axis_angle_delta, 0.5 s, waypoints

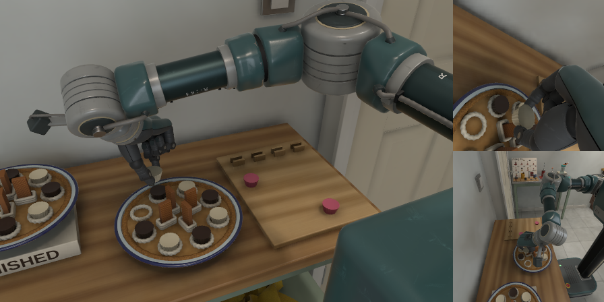R 549 131 118, -7 -20 -98, 87 -49 4, 13, tips 15 28 124, 15 68 125, 7 45 62, -10 43 56, -22 42 51. Base. Camera 0 232 528, 76 -33 -56, -40 -92 0

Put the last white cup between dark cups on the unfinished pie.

position: -0.5 3.2 -4.9; rotation: 0.41 -0.86 0.30 0.2; gripper: 0.0; thumb: 0.1 1.0 -0.3; index: 0.1 -1.1 -0.3; middle: 0.0 0.0 0.0; ring: -0.1 0.0 0.0; little: 0.0 0.0 0.0
base: 0.0 0.0 0.0
